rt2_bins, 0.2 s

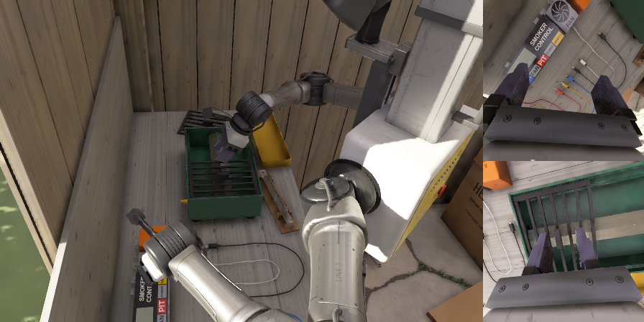R 450 112 198, 31 35 -89, 75 -66 1, 36. L 240 483 249, 40 -23 -89, -20 -97 16, 94. Base. Camera -161 768 965, 47 -58 -66, -74 -67 6

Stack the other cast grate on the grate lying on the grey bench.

0 119 135 129 129 127 131 158 128 128 128 128 128 128 0 128 128 128
